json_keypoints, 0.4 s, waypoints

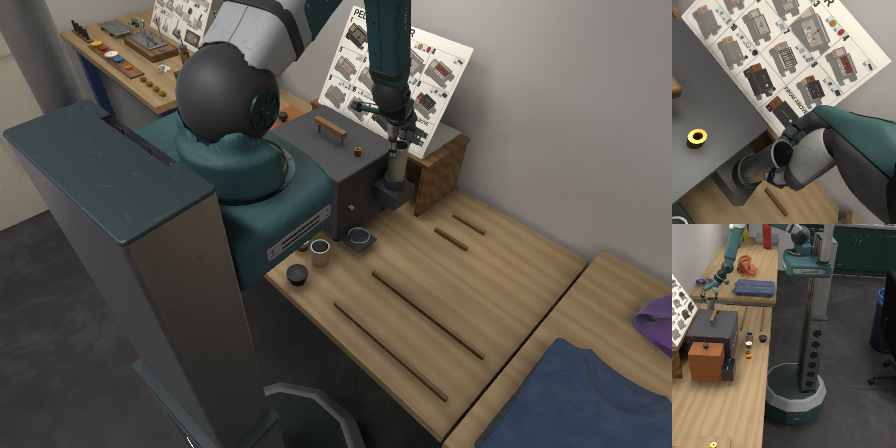R 601 96 1012, 0 1 -100, 99 14 0, 38, tips 15 18 124, 21 72 125, 5 72 125. Base. Camera -205 -395 1658, 54 47 -70, 66 -75 1
{"arm": {"points": [600.3, 95.1, 1132.2, 571.8, 91.6, 1012.1, 629.7, 99.8, 1012.4], "thumb": [14.7, 18.5, 124.4], "index": [20.7, 71.8, 125.1], "middle": [4.5, 72.2, 125.4]}, "base": [0.0, 0.0, 0.000]}

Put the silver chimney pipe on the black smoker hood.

{"arm": {"points": [600.4, 95.4, 1131.2, 571.2, 91.9, 1011.1, 630.3, 100.2, 1011.3], "thumb": [14.6, 16.2, 124.3], "index": [20.9, 73.9, 125.1], "middle": [4.4, 74.3, 125.4]}, "base": [-0.1, 0.0, 0.000]}
